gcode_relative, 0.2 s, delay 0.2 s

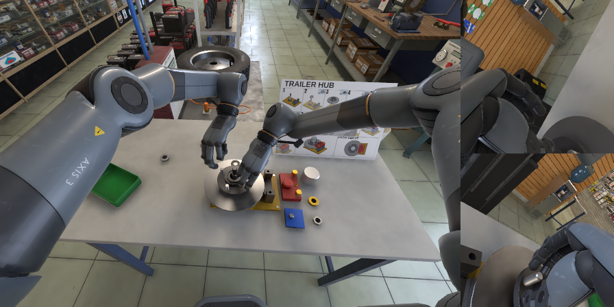R 468 -74 957, -6 29 -96, -84 51 20, 25, tips 16 26 123, 25 68 124, 6 67 125, -13 40 66. L 505 24 1025, -27 -7 -96, 83 -52 -19, 32, tips 17 -22 124, 26 -71 125, 6 -71 125, -13 -40 67. Head -2 49. Camera 128 -3 1480, 66 -2 -75, -4 -100 0

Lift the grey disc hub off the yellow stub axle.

T1 G91 G1 X0.0 Y0.0 Z0.0 A0.0 B0.0 C0.0 S15.6
T1 M100 (thumb) 0.4 1.8 -0.2
T1 M100 (index) -0.2 -2.3 0.0
T1 M100 (middle) 0.0 -0.2 -0.6
T2 G91 G1 X0.0 Y0.0 Z0.0 A0.0 B0.0 C0.0 S32.1
